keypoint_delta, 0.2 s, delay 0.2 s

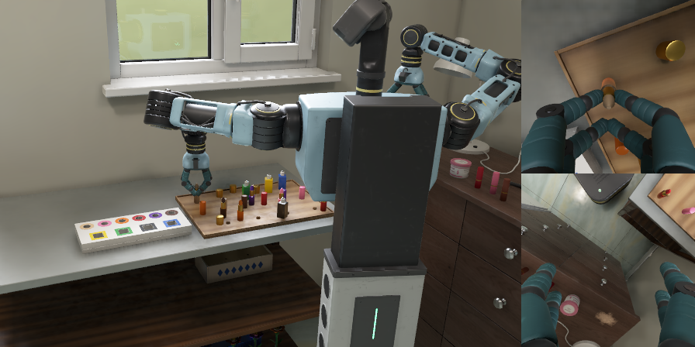R 460 431 1686, 0 100 0, -88 0 48, 112, tips 19 -66 131, 19 66 131, -19 66 131, -19 -66 131. L -184 712 1657, 0 100 0, 100 0 9, 8, tips 19 13 130, 19 -12 130, -19 -5 128, -19 5 128. Base. Camera 1552, 1 36 93, 100 -3 0

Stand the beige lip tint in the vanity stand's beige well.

R499500500r500500500 L499464500491499499507499501t500483492i500525486m500519489r500481489 B500500500
